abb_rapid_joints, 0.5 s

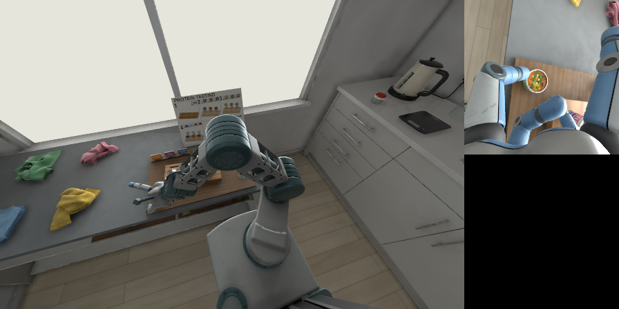R joints 36 -113 34 115 15 -6 109, 386 381 84, 37 52 -77, 82 -58 0, 62, tips 0 -41 157, 116 0 144, 0 41 158, 23 0 98. Torso joints 581. Base. Camera 11 139 766, 58 -20 -79, -32 -95 0
MoveAbsJ [35.9,-113.4,34.2,114.8,14.6,-6.4,109.3], vmax, fine, tool0;
g_MoveTo 62.3;
Set_thumb [0.0,-40.6,157.3];
Set_index [116.3,0.0,144.1];
Set_middle [0.0,40.7,157.9];
Set_ring [23.4,0.0,98.5];
Set_torso [580.7];
Set_base [0.0,0.0,0.0];

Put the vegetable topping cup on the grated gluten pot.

MoveAbsJ [35.4,-111.5,42.9,109.9,13.4,-10.7,108.8], vmax, fine, tool0;
Set_index [116.5,0.0,143.9];
Set_middle [0.0,41.1,158.5];
Set_ring [23.3,0.0,98.7];
Set_torso [579.8];
Set_base [0.1,0.0,0.0];
